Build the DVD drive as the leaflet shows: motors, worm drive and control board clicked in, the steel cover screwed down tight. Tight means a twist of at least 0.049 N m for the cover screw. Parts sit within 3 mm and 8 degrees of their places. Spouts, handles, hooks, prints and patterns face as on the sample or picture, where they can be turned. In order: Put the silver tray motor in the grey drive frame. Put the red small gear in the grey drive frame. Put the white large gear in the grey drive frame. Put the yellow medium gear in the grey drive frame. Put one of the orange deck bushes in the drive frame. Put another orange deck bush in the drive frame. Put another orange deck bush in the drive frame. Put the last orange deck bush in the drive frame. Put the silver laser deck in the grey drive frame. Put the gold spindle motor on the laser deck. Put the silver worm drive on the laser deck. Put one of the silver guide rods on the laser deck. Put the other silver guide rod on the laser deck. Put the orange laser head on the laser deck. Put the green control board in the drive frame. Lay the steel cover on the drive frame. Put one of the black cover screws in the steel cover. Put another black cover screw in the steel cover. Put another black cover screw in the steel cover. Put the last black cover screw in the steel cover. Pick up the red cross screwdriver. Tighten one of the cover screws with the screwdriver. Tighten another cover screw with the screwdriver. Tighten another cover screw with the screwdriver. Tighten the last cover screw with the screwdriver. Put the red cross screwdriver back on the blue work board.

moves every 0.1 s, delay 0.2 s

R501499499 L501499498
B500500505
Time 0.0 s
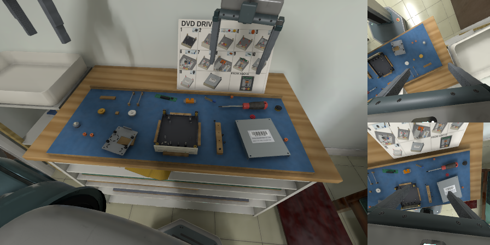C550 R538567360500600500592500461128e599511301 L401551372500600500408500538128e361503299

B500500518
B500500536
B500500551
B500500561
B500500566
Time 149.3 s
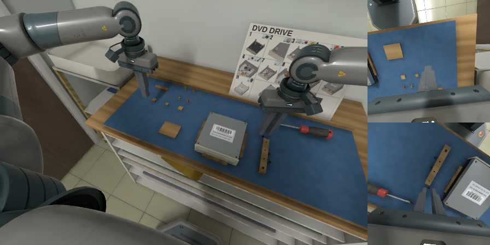C550 R572617335499600501400499506017e635529280 L462607372501600500408501539000e382543342

R500499499500493500500
R499499499500485500500
R498500499500475500500
R498500499500469500500
R498500499500471500500
R499500499500476500500
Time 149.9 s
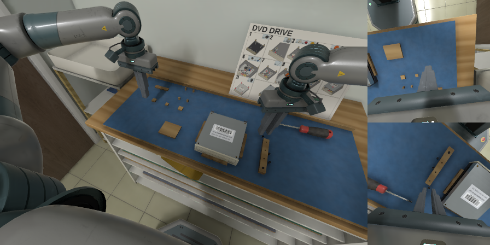C550 R572617336499600500400499493017e635529281 L462607372501600500408501539000e382543342

hold
R500499499500492500500
hold
hold
hold
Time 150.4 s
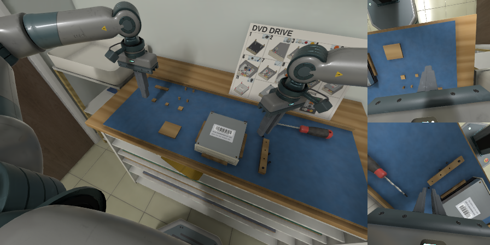C550 R572618336499600500407499465017e635531281 L462607372501600500408501539000e382543341

hold
R501500499500501500495
R501502499
R501504499
R501506498
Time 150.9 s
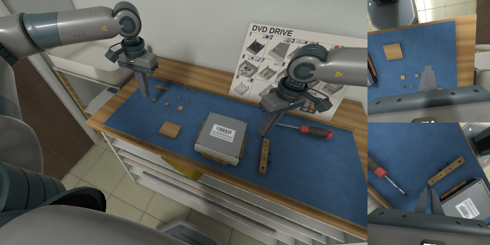C550 R572618336499600500407499464012e635531281 L462607372501600500408501539000e382543342

R501506498
R501507498
R501506499
R501506499
R501506499e499502502
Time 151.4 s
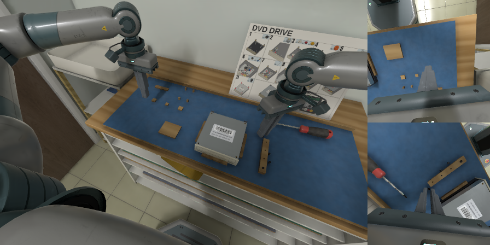C550 R572620335499600500407499464012e635532282 L462607372501600500408501539000e382543341

R500506499
R500505499
hold
hold
hold
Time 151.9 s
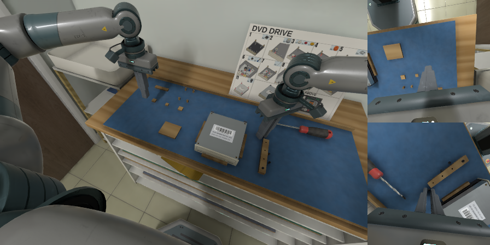C550 R572623336499600500407499464012e635533282 L462607372501600500408501539000e382543342

R501500499500500500488
hold
hold
hold
hold
hold
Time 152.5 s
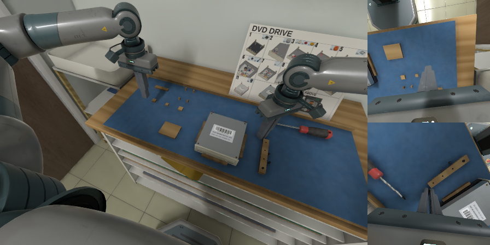C550 R572623336499600499407499464006e635534282 L462607372501600500408501539000e382543342

R500493499
R499487502501501500500
R497483513501505500500
R495486523500508500500
R495497525500509500500
R496509520500507500500
R498514512
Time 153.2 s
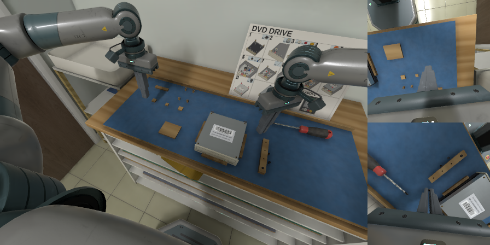C550 R571619340499600500405499469006e633532284 L462607372501600500408501539000e382543342

R499512505
hold
R500503499501501500510
hold
hold
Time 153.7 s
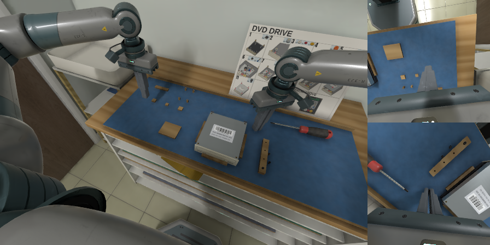C550 R570623344499600500404499474006e630534287 L462607372501600500408501539000e382543341

hold
hold
hold
R500499499
R500496499
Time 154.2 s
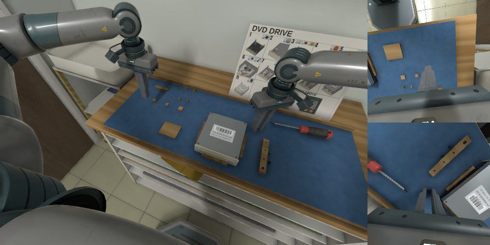C550 R570624344499600500403499474016e630535287 L462607372501600500408501539000e382543341

R500493499
R500490499
R501487499
R501486499
R501485499
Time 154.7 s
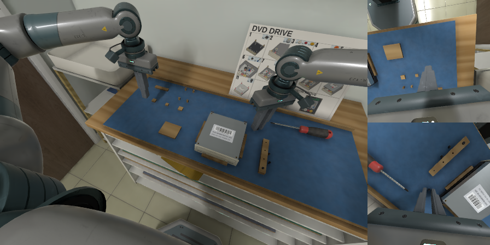C550 R570622344499600500403499474016e630534287 L462607372501600500408501539000e382543341

R500489499
R500493499
hold
hold
hold
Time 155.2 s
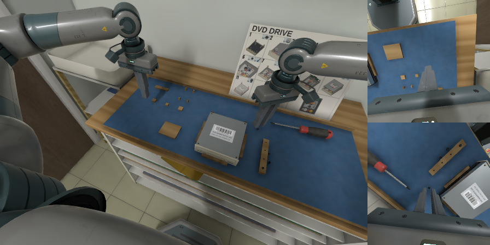C550 R570618344499600500403499474016e630531286 L462607372501600500408501539000e382543341

R501492498500498500500
R501484498500495500500
R501478497500483500500e500490497
R501478496500469500500e500491497
R501483495500455500500e501497498
R501492495500446500500e502504499
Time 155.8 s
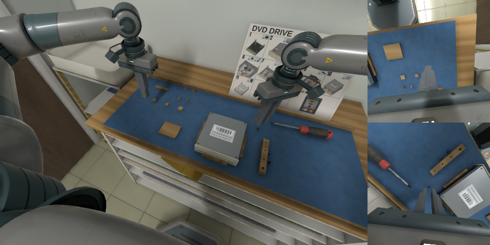C550 R570613344499600500406499465016e630530286 L462607372501600500408501539000e382543341

R501504495500445500500e502510501
R502514495499450500500
R501520496499464500500
R501521497500479500500
R500516498
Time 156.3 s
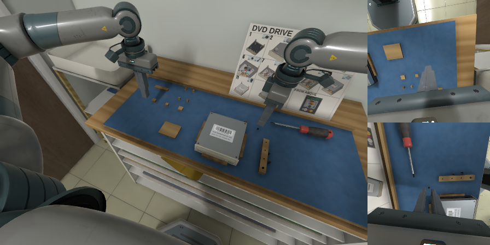C550 R570613343500600499449499414016e631530285 L462607372501600500408501539000e382543342

hold
hold
hold
hold
R501504499
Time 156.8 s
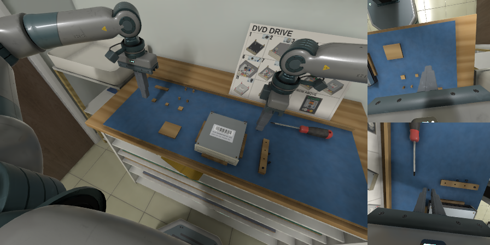C550 R570618342500600499460499408016e632534285 L462607372501600500408501539000e382543341

R501508499
R501510499
R501509499
hold
hold
hold
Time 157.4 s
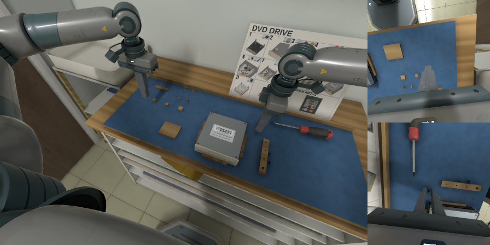C550 R570620342500600499460499408016e632536286 L462607372501600500408501539000e382543341

R500500499500500500484
hold
hold
hold
hold
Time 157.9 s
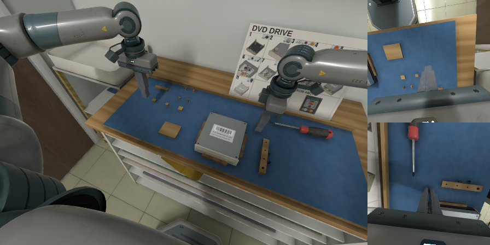C550 R571621342500600499460499408006e632536286 L462607372501600500408501539000e382543341

hold
R500494499
R500486498
R499472497
R496460494
R485459481
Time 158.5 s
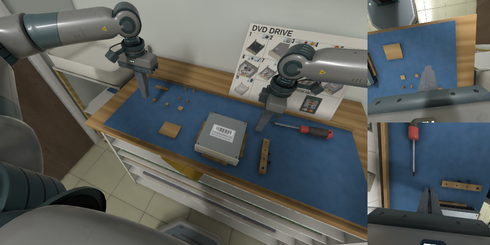C550 R570620342500600499460499408006e632536286 L462607372501600500408501539000e382543341

R472466466e496476497
R461479453e494480500
R455488446e491484504
R452495443e488488508
R452499443e484491512
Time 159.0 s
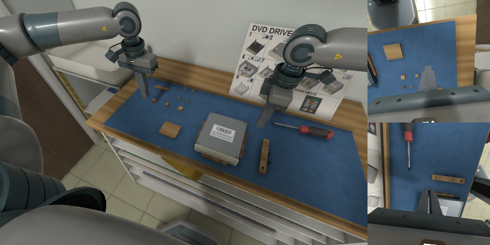C550 R563607335500600500460500408006e631527284 L462607372501600500408501539000e382543341

R455505447e482495515
R462510453e482499516
R473514467e486504514
R484515480e492508510
R494512490e498508505
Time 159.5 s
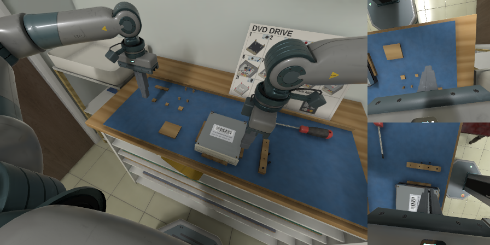C550 R546607314500600500460500408006e625523289 L462607372501600500408501539000e382543342

hold
hold
hold
hold
hold
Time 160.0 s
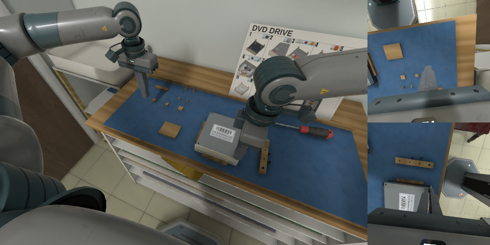C550 R542611309500600499460499408006e622524291 L462607372501600500408501539000e382543342

R500501500
R500502500
R500503500
hold
R501502499
hold
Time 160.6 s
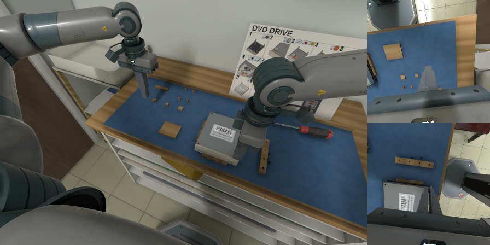C550 R542612309500600499460499408006e622525291 L462607372501600500408501539000e382543342

R501501499
hold
R500500499
R499500499
hold
R500500498
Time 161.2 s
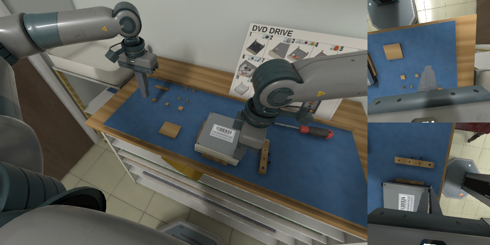C550 R542613309500600499460499408006e622525291 L462607372501600500408501539000e382543342

hold
hold
R501501498
R500502499
hold
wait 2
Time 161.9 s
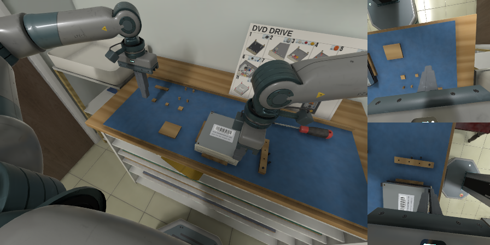C550 R542613309500600499460499408006e622526292 L462607372501600500408501539000e382543342

R500500499500499501510
R500500499500499501507
hold
R501499499500500500500
hold
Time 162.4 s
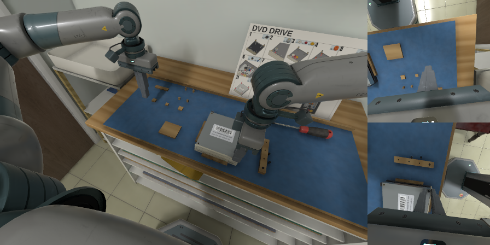C550 R542614309499600499460499408014e622526292 L462607372501600500408501539000e382543342

hold
hold
R501494498
R504489497
R515485494
R528486491500500500504
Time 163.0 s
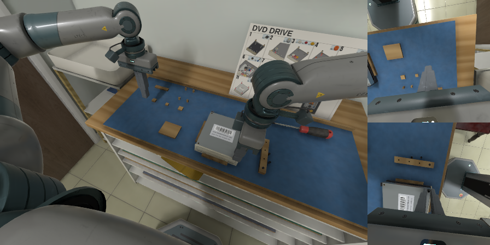C550 R542613309499600499460499408013e623526291 L462607372501600500408501539000e382543342

R542491487e537497465
R550499484e542503459
R547510484
R538519487
R524522491
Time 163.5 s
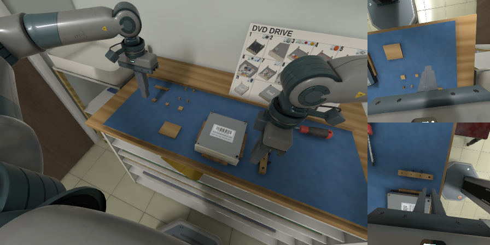C550 R555610306499600499460499408017e632524282 L462607372501600500408501539000e382543342

R513521495
hold
R502507498
hold
hold
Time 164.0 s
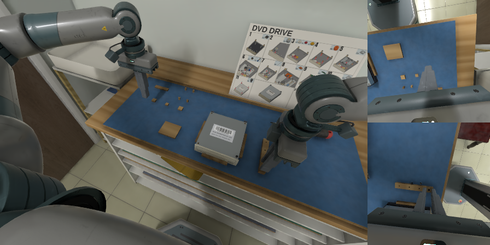C550 R562617303499600499460498408017e640530275 L462607372501600500408501539000e382543342

hold
R500503499
R500506498
R500508498
R500507498
R500504499
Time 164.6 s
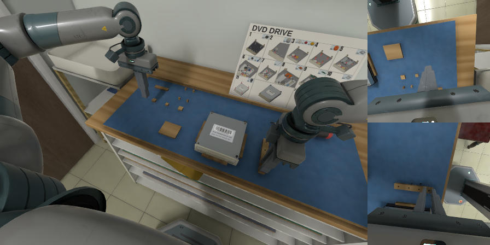C550 R563619303499600499460499408017e640531275 L462607372501600500408501539000e382543342

hold
hold
R500500499501500500483
hold
hold
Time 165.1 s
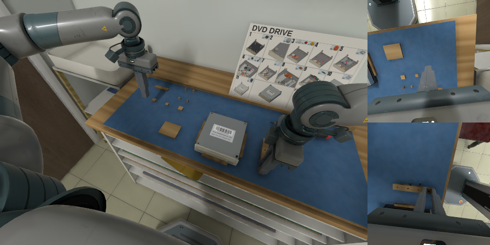C550 R563620303499600499460499408017e640533275 L462607372501600500408501539000e382543342

hold
hold
hold
R500494499
R500487499
R500473500e499481495
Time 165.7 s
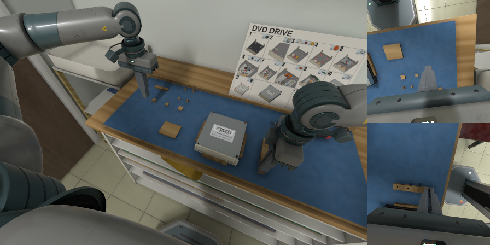C550 R562620303500600500460499408006e640533275 L462607372501600500408501539000e382543342

R498463503e497474495
R489461517e487474507
R478466532e475479522
R468478547e464488536
R463488555e458495542
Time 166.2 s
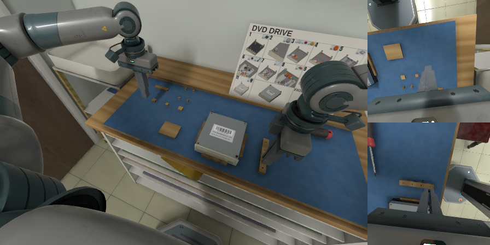C550 R561609306499600500460500408006e639526275 L462607372501600500408501539000e382543342

R461495558e455501543
R461498559e453504542
R461499559e453505539
R461499559
R461500559
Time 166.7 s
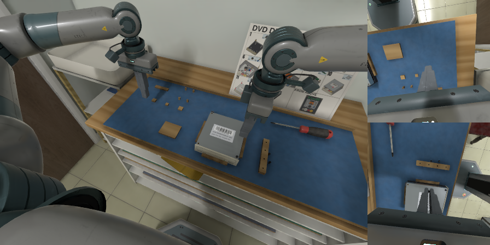C550 R546605327500600498460498408006e624523289 L462607372501600500408501539000e382543341

R461501559
R465507553
R470513545
R480517530
R489517517
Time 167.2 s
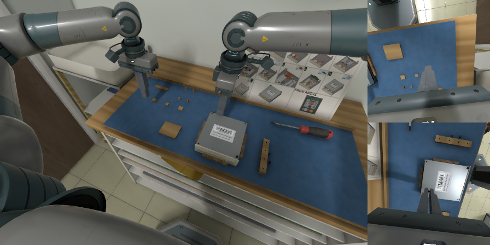C550 R531606350500600498460498408006e604526303 L462607372501600500408501539000e383543341

R496512507
hold
hold
hold
hold
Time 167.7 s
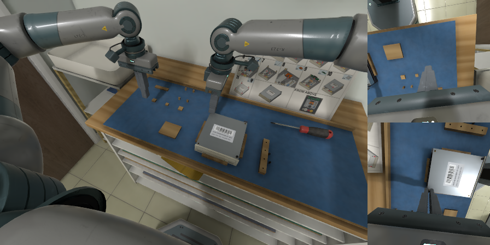C550 R527611356499600499460499408006e596531308 L462607372501600500408501539000e383543341

R501500498
R501501498
R501502499
R501502499
R501502499
R501502499
hold
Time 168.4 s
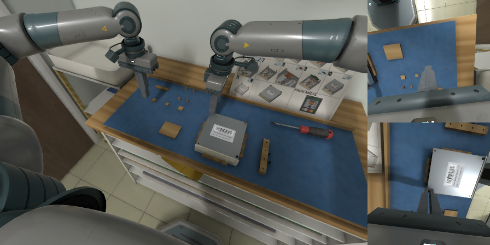C550 R527612356499600499460499408006e596531308 L462607372501600500408501539000e383543341

hold
R501500499
R500500499
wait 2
R500499498
hold
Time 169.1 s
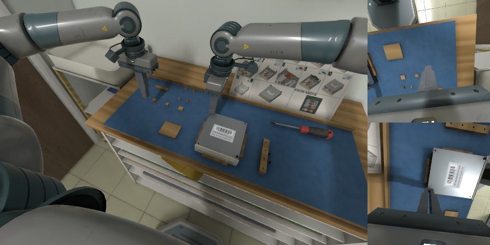C550 R528613356499600499460499408006e597532308 L462607372501600500408501539000e383543341

R501500498
hold
R501502499
hold
hold
hold
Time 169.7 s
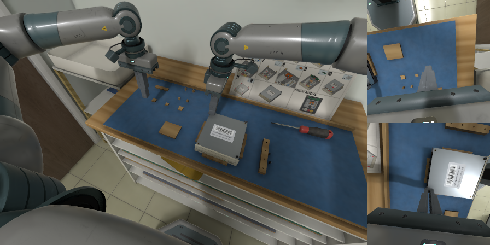C550 R528614356499600500460499408006e597532308 L462607372501600500408501539000e383543341

hold
R500500499500500500510
R500500499500500500507
hold
hold
hold
